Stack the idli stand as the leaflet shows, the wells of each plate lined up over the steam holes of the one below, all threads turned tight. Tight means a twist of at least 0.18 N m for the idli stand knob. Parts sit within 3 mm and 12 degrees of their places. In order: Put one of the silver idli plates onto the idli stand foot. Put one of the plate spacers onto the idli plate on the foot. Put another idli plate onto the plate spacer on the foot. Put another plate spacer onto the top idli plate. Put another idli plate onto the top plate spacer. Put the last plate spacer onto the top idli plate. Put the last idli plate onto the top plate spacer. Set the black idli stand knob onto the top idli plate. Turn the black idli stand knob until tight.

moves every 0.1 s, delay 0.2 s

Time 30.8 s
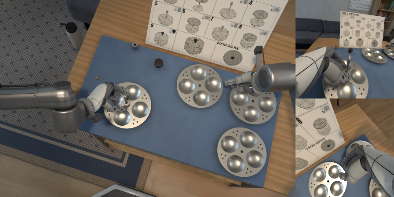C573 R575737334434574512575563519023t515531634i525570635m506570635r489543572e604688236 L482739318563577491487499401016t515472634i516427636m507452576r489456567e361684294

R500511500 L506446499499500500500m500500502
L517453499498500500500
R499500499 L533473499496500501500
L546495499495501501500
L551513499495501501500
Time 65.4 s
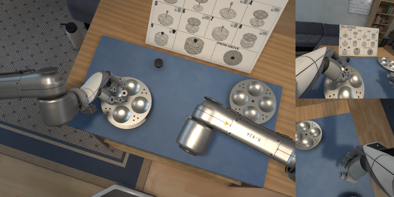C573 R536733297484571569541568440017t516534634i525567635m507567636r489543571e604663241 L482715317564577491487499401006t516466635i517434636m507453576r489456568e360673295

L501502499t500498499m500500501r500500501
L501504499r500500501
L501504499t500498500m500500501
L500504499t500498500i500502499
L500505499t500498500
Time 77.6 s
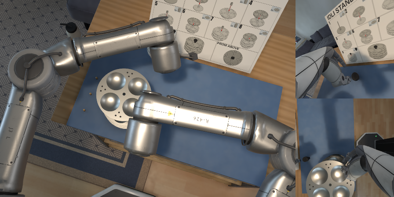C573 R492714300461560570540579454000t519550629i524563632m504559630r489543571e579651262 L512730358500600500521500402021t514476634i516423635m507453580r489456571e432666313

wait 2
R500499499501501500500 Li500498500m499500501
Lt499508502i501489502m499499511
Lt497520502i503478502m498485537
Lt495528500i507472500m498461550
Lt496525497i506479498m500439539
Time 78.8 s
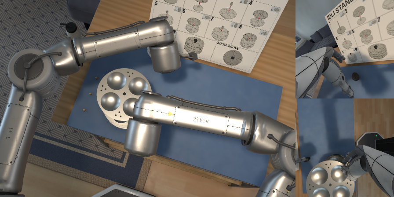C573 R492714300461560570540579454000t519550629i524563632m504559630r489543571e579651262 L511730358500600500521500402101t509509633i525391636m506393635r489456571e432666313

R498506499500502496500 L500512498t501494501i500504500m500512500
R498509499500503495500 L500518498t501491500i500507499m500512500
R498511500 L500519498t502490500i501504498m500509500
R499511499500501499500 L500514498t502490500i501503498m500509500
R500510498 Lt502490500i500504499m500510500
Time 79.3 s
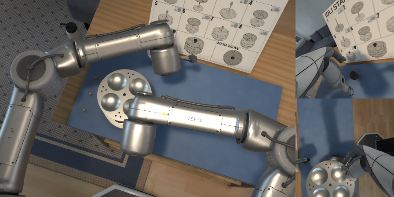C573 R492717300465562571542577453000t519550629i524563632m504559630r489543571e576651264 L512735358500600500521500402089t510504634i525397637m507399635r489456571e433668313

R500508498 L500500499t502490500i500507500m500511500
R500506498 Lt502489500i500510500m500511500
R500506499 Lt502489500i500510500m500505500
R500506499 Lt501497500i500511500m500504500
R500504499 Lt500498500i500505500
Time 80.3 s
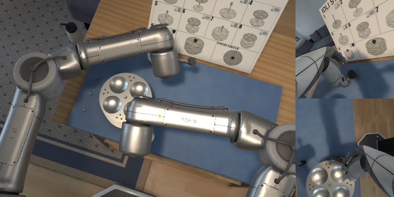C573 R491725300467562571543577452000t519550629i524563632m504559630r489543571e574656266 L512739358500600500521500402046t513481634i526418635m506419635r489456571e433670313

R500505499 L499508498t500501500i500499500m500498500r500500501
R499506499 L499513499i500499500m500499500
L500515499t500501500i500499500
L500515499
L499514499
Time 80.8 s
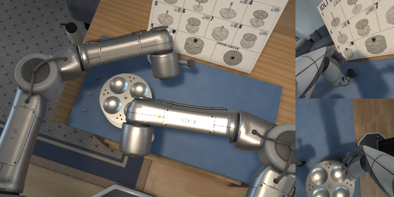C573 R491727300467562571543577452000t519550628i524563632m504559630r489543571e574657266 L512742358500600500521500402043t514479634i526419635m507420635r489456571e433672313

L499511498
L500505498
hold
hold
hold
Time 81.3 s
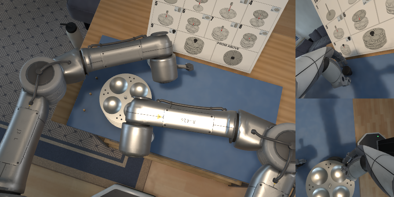C573 R491727300467562571543577452000t519550628i524563632m504559630r489543571e574657266 L512749358500600500521500402043t514479634i526419635m507420635r489456572e434676312

hold
Rt504517490i499491496m501493496 Lt500497500i500503500m500503500
Rt500499500i500499500m500499500 Lt501496500i500505500m500504500
Ri500501500m500501500 Lt501496500i500505500m500504500
Ri500500501 Lt501496500i500505500m500504500
Ri500499500 Li500505500m500504500
Rt499495503i501508503m502506504 Lt500497500i500505500m500504500
Rt498494504i501505502m503507505r500500499 Lt500497500i500505500m500504500
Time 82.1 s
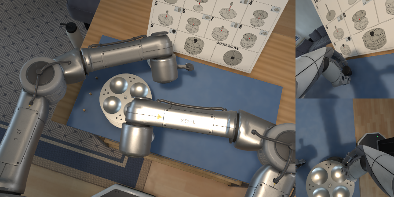C573 R491727300467562571543577452000t518547629i524564633m504560630r489543571e574657266 L512749358500600500521500402034t514474634i526425635m507424635r489456572e434676312

Rt499499501i500501500m502503502r500500497 Lt500501500i500501500m500504500
Rt498491502i500497500m501502501r500500501 Li500499500m500505500
Rm501501501r500500501 Lt501493499i499505499m500502499r500500499
Lt502476494i498512497m499508497r500500497
Lt503473492i498513496m499509496
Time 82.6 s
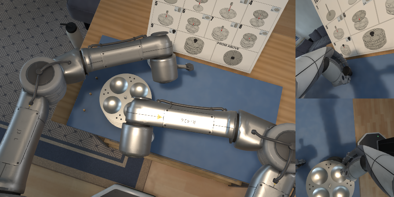C573 R491727300467562571543577453009t517542632i525568634m506566634r489543570e574657266 L512749358500600500521500402029t514474634i526428636m507430635r489456572e434676312

L499494499t503472491i498514495m499511495r500500497
L499484498t503471490i498516495m500512495r500500497
R502499494 L498477496500497500500t503471490r500500497
R507499486 L497476495500492500500t503470489i498517494m500513494r500500497
R510498481 L496477493500487500500t503468488i497518494m499514494r500499497
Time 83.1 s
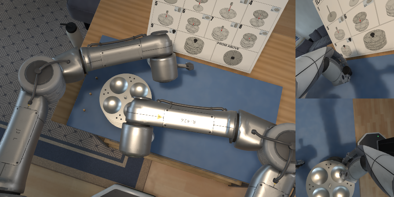C573 R491727301467562571543577452017t516534634i525567635m507567635r489543571e574657266 L512746358500600500521500402024t515471634i526430635m506431635r489456567e434674312

R511494479500501500500 L495477492500483501500t503464486i497520493m499516493r500499497
R515492481499502500500 L494478491500482501500t504461483i497522492m499517492r500499497
R522491485498503501500 L494478490500482500500t504461483
R528494489498504501500 L493478489500482501500t504462483r500499498
R532498493499505501500 L494477489499482501500t504462483
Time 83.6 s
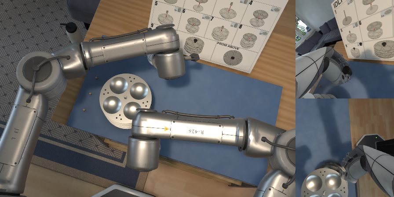C573 R497725292467562571542577452017t516534634i525567635m507567635r489543571e580656262 L509734355500600500544500410023t515470634i526430635m506431635r489455562e436668312

R533500494499505501500 L494478490499481501500t504462483r500499499
R533501495498504501500 L493478490500481500500t504463483e513483497
R533501495499504501500 L492479489500482500500t504463483i495523491e513477497
R533501494499505501500 L491479488500482501500t503463483e511480496
R533501494499505501500 L490482486499481501500t503463484e509485496
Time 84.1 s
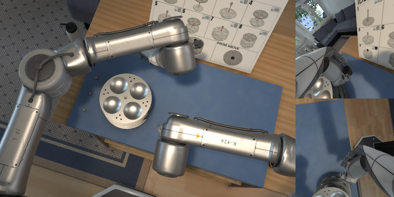C573 R514724288471563572536577447017t516534634i525567635m507567635r489543571e596655249 L506723349500600500571500430023t515469633i527430636m505431634r489454560e440661311

R533501495498504502500 L488486484499481500500t503463484e504486497
R533501496498504501500 L486490482499482500500t503463484e500487498
R532501495499505501500 L485493481499482501500t503463484e501492499
R532501494499505501500 L485495480499481501500t503463484e499494499
R533500495499504501500 L485496480499481500500t503463484m501516493e498494500
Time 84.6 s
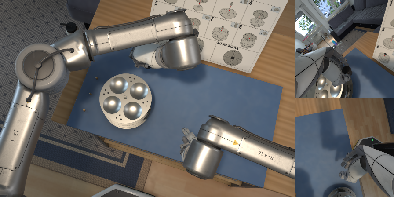C573 R533725286475565572529576442017t516534634i525567635m507567635r489543571e609655232 L501715342500600500590500457023t515470633i527430636m505432634r489454560e442651310

R533501495499504501500 L485496480499481500500t503463484e497493500
R532500495499504501500 L484496480499481500500t503463484e495491500
R531501495499505501500 L484496479499482500500t503463484e494491500
R530501495499505501500 L485496479499482500500t503463484e493492500
R528500495499504501500 L485497480499482500500t503463484e493492500
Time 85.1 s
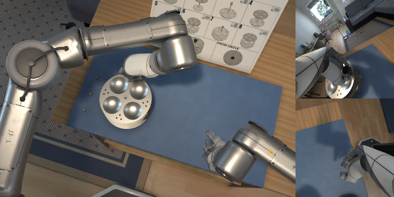C573 R551726283480565573522576438017t516534634i525567635m507567635r489543571e618653214 L493713332500600500600500491023t515470633i527430636m507431635r489454560e439646310

R526500496499503501500 L486498482499484500500t503463484e492493500
R523500497499503501500 L485499481499489500500t503463484e492490499
R522500496499503501500 L485502479499494500500t503463484e491487498
R517500497 L487502483t503463484e494489498
R508499498500501500500 L493500491t503463484
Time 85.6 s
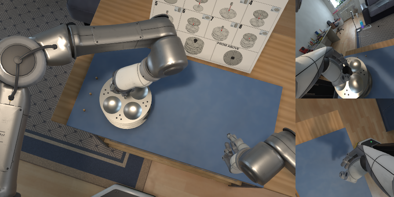C573 R567727281483567573516575435017t516534634i525567635m507567635r489543571e621651200 L486712321500600501598500519023t515470633i527430636m507431635r489454560e433640310

Lt503463484
Lt503463484
Lt503463484
R498499499 Lt503463484i495524491
Lt503463484
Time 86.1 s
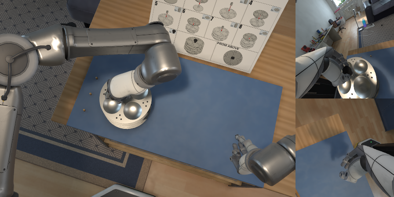C573 R572727281484567573514574435017t516534634i525567635m507567635r489543571e622651196 L483712317500600500598500521023t515470633i527430636m507431635r489454560e431637309

L499500498t503463484m499516493
L499502498t503463484e505498499
L499503499t503463484e506495498
L499503500t503463484e506496498
L498504499t503463484e506496498
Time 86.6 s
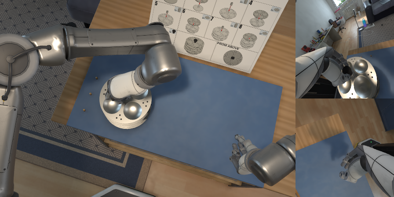C573 R571727281484567573514574435017t516534634i525567635m507567635r489543571e622651196 L483713317500600500598500521023t515470633i526430636m507431635r489454560e431636309

L498504499t503463484e506496498
L499503499t503463484e506497498
L499503499t503463484e505498498
Lt503463484
Lt503463484i496524490
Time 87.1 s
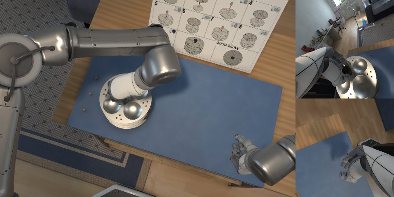C573 R571727281484567573514574435017t516534634i525567635m507567635r489543571e622651197 L483715317500600500598500521023t515470633i526429636m507431635r489454560e433633308

Lt503463484
Lt503463484
Re499497505 L499500499500502500500t503463484
L499504499500508500500t503463484
L498508499500517500500t503463484
L498507500500532500500t503463484
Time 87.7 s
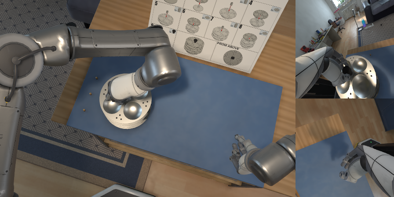C573 R571727281484567573514574435017t516534634i525567635m507567635r489543571e622650197 L483716317500600500598500518023t515470633i526430635m507431634r489454560e434632308

L499503500500545500500t503462484
L499503500500552500500t503462484m500515494
L499503500500553500500t502462484e487482495
L499503500500553499500t502462484
L500503500500553499500t502462484
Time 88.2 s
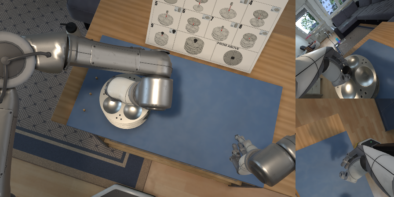C573 R571727280484567573514575435017t516534634i525567635m507567635r489543571e622650197 L483717317499600500586500449023t515470633i526430635m507431634r489454560e432627306

L500503500500554500500t502462484e467489498
L500503499500554500500t502462484
L500503499500553500500t502462484
L500503499499550499500t502462484e453501496
L500501498499532499500t502462484
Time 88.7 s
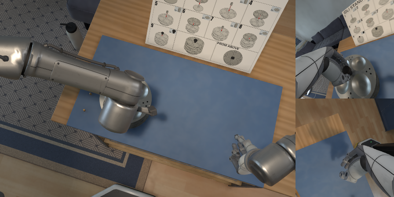C573 R571727280484567573514574435017t516534634i525567635m507567635r489543571e622650197 L483717317499600500505500400023t515470633i526430635m507431634r489454560e416619304

L500499498500512499500t502462484
Lt502462484
Lt502462484
Lt502462484
Lt502462484
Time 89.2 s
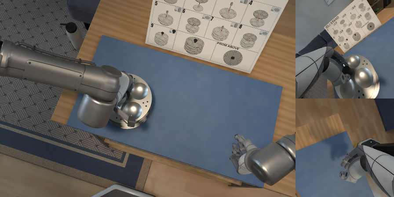C573 R571727281484567573514574435017t516534634i525567635m507567635r489543571e622650197 L483717317499600500467500406023t515470633i526430635m507431634r489454560e403618302

Lt501471490i497518494m499511496
Lt500490498i499506499m500504499
Lt500501500i500499500m501500500
L500500499m501499500
L500500499500496500500
L500500499500478500500t500500499i500499500m500499500
L500499499499459500500t500502500i500497500m500497500
L501499499500450500500t500503500i500496500m500496500e548504505
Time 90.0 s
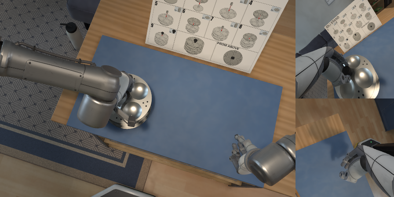C573 R571727281484567573514574435017t516534634i525567635m507567635r489543571e622650197 L483717317500600500469500405028t515473634i526428635m507429635r489454560e404618302

L500499499500447500500t500503500i500498500
L499499499500447501500m500499500r500501502
L499500499500447501500t500499500i499500500r500501506e537514503
L499500499500447501500r500503507
L499499499500447501500m499499500r500502507
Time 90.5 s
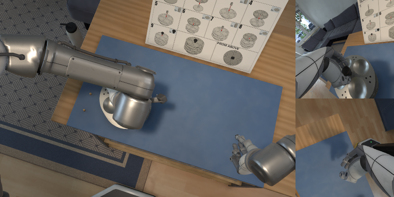C573 R572727280484567573514574435017t516534634i525567635m507567635r489543571e622650197 L483717317500600499552499415035t514476633i526425635m507425635r489454561e424621305

L499499499500448501500r500501505
L499500499500448500500
L499500500500447500500
L498499500500447500500r500500501e497520507
L498499500500448500500
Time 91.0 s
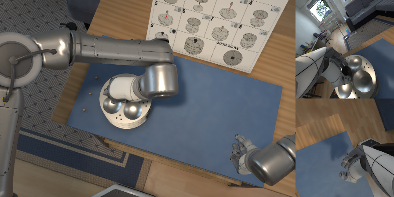C573 R572727281484567573514574435017t516534634i525567635m507567635r489543571e622650197 L483717317500600500600500495034t515474634i525424635m506424635r489457570e434631307

L498499499500448499500
L498500499500447499500
L498499500499447499500e471512506
L498499500499448499500
L498499499500448499500
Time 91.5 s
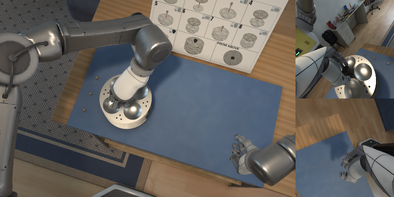C573 R572727281484567573514574435017t516534634i525567635m507567635r489543571e622650197 L483718317500600501560500580034t515474634i525424635m506424635r489457571e427640311

L499499499500447499500
L499498500500447499500e455499496
L498498500500447498500
L498498499500447498500
L498498499500447498500e458486486
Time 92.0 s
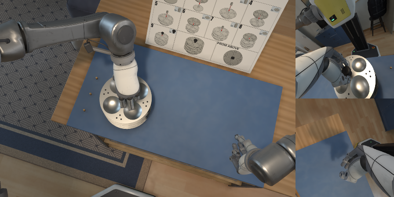C573 R571727281484567573514574435017t516534634i525567635m507567635r489543571e622650197 L483718317498600501469499595034t515474634i525424635m506424635r489457571e406640311

L499498500500447498500
L499498500500447498500
L499498499500451498500
L499497499500469498500
hold
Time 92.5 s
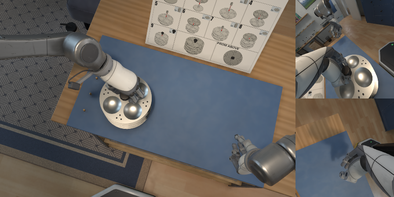C573 R571727281484567573514574435017t516534634i525567635m507567635r489543571e622650197 L483718317498600500404498527034t515474634i525424635m506424635r489457571e387630303

hold
hold
hold
L499499498
hold
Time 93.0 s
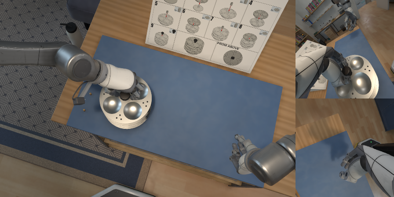C573 R571727281484567573514574435017t516534634i525567635m507567635r489543571e622650197 L483717317500600500400500500034t515474634i525424635m506424635r489457571e386624300

L500500498
hold
hold
hold
Lt500498501i500503500m500503500
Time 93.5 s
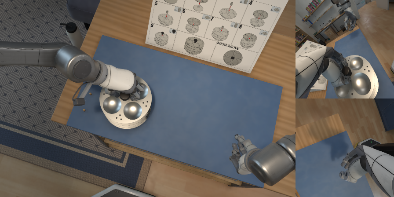C573 R571727281484567573514574435017t516534634i525567635m507567635r489543571e622650197 L483718317500600500400500501034t515474634i525424635m506424635r489457571e386624301

Lt500497501i500505500m500504500
Lt501496500i500505500m500504500
Lt500499500i500505500m500504500
Lt500498500i500501500m501500500
Lt502482496i499507498m500507498r500500498
L498499499t504467488i498514495m499513494r500500497
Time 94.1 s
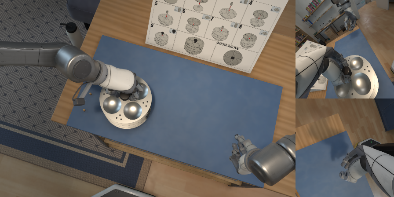C573 R571727281484567573514574435017t516534634i525567635m507567635r489543571e622650197 L483717317500600500400500501029t515473635i526429636m507428635r489457571e386624301

Lt505458481i497520492m499519491r500500497
Lt505460482r500500497
Lt505460482i497522492m500520491r500500497
L500500499501504500500t505460482r500500497
L500502499501511500500t505460482r500499497
L499503499500524500500t505460482r500499497
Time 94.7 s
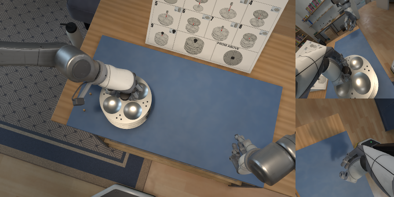C573 R571727281484567573514574435017t516534634i525567635m507567635r489543571e622650197 L483718317500600500400500501024t515469634i526430635m507429635r489457567e386624300

L499503499499541501500t505460482r500499497
L499503499499552500500t505460482r500499497
L499503499499555500500t505460482e535526518
L500503498500555500500t505460482r500499499
L500503498500556500500t505460482r500498499
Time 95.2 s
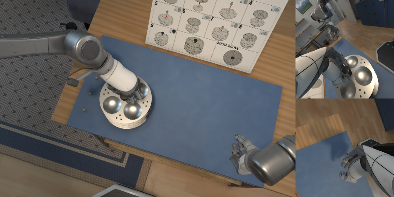C573 R571727281484567573514574435017t516534634i525567635m507567635r489543571e622650197 L483718317500600500416500554024t515470634i527430635m508429635r489455562e389637306

L499503498500556501500t505460482
L499503498500555501500t505460482
L499503498500555501500t505460482e553500502
L499503498500556501500t505459482
L499503498501556502500t505459482
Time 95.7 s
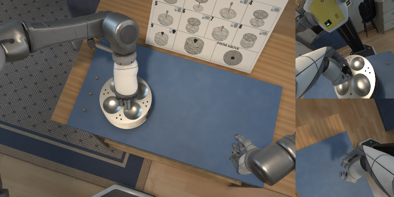C573 R572727281484567573514574435017t516534634i525567635m507567635r489543571e622650197 L483718317501600500501500600024t515470634i527430635m508429635r489453560e412642312

L499503498501555501500t505459482
L499503498501555501500t506459482
L498503498500556501500t506459482
L498503499500556501500t506459482e516482492
L499503499501555501500t506459482m498519492
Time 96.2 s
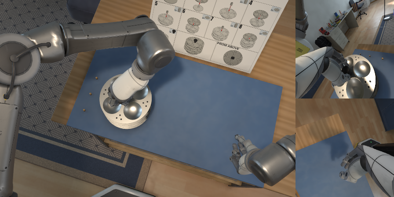C573 R571727280484567573514574435017t516534634i525567635m507567635r489543571e622650197 L483718317501600500586499551024t515470634i527430635m508429635r489453560e431637310

L498503499501555501500t506459482
L498503499500556500500t506460482
L498503499500556500500t506459482
L498503499500555500500t506460482e479484496
L498503499500555501500t506459482
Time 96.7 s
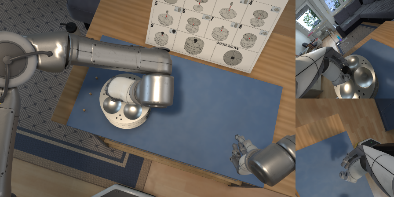C573 R572727280484567573514574435017t516534634i525567635m507567635r489543571e622650197 L483718317500600500588500453024t515470634i527430635m507429635r489453560e432627306

L498503499500556500500t506459482
L498503499500556500500t506460482
L498503499500555500500t506459482e452498496
L498502499500543500500t506460482
L498500499500521499500t506459482
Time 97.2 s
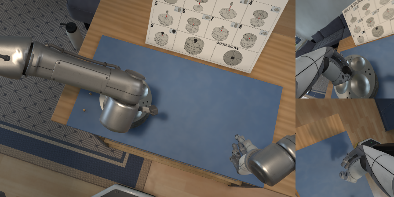C573 R571727280484567573514574435017t516534634i525567635m507567635r489543571e622650197 L483718317499600500506500400024t515470634i527430635m507429635r489453560e414620304

L499499499500506499500t506460482
L499499499t506460482
Lt506460482
Lt506460482
Lt506460482
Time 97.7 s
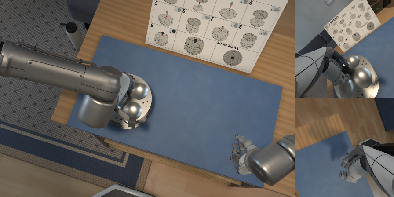C573 R572727281484567573514574435017t516534634i525567635m507567635r489543571e622650197 L483718317500600500467500406024t515470634i527430635m507429635r489453560e403619303

Lt506460482
Lt506460482
L498499500t506460482
Lt506460482
Lt506460482
Lt506460482
Lt506460482
Lt504468488i497517494m499515494
Lt501489497i499506498m500505498
Lt500501500i500499500m501500500
Lm500499500
Li500499500
Lt500500499m500499500
Lt500502500i500497500m500497500
Lt499503500i500496500m500496500
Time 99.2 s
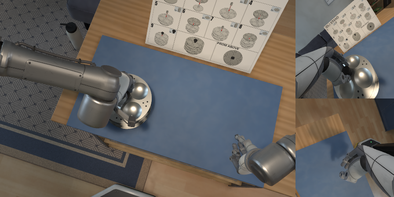C573 R571727281484567573514574435017t516534634i525567635m507567635r489543571e622650197 L483718317500600500467500406028t515472634i527428635m507428635r489453560e402619303

Lm500497500
Li499499500m500499500r500502504
L499499499500496500500m500501500r500503507
L499500500500479500500t500499500r500503507
L500500500500459500500r500501506e540501506
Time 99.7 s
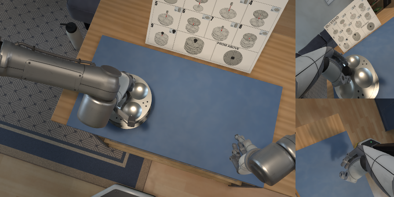C573 R571727281484567573514574435017t516534634i525567635m507567635r489543571e622650197 L483718317500600500468500405035t514475634i527424635m507424635r489454562e402619303

L500500499500450500500r500500504
L500499499500448501500r500500503
L499499499500447501500e544511503
L499500499500447501500
L499500499500448501500
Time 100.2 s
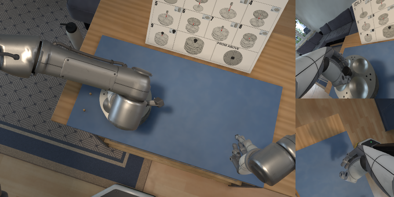C573 R572727281484567573514574435017t516534634i525567635m507567635r489543571e622650197 L483718317500600499544499410034t514475634i526425635m507425635r489456571e420621305

L499500499500448501500
L499500499500448501500
L499500499500448500500i499500500e510519505
L498500500500447500500
L498499500500447500500
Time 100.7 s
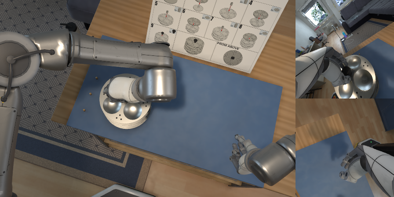C573 R572727281484567573514574435017t516534634i525567635m507567635r489543571e622650197 L483718317500600500599500485034t514474634i526425635m507425635r489456571e433629307

L498500500500448500500
L498500500500448499500
L498500499500448499500
L498499499499447499500e471513506
L499499500499447499500
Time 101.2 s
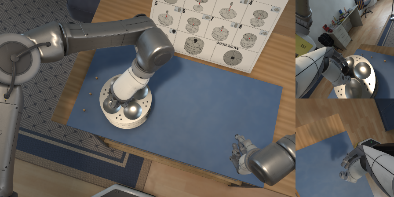C573 R572727281484567573514574435017t516534634i525567635m507567635r489543571e622650197 L483718317500600501568500573034t514474634i525424635m507425635r489456571e429639310

L499499500500447499500
L498500500500448499500e456500498
L498499499500448498500
L498499499500447498500
L498498500500447498500
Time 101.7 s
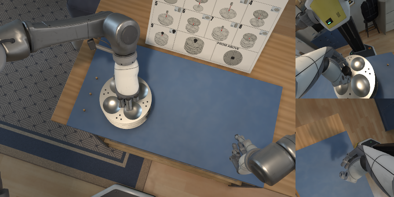C573 R571727281484567573514574435017t516534634i525567635m507567635r489543571e622650197 L483718317499600501478499598034t514474634i525424635m507425635r489456571e410642312

L498499500500447498500
L499499499500447498500
L499498499500447498500
L499498499500451498500
L499498499500469498500
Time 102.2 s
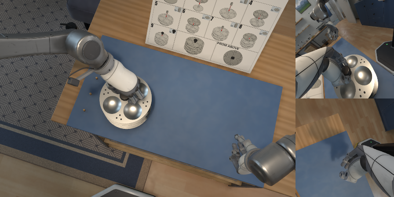C573 R571727281484567573514574435017t516534634i525567635m507567635r489543571e622650197 L483718317499600500407499537034t514474634i525424635m507425635r489456571e388635305

hold
L499499500
hold
Lt500498500i500502500m500501500
Lt501495500i500505500m500505500
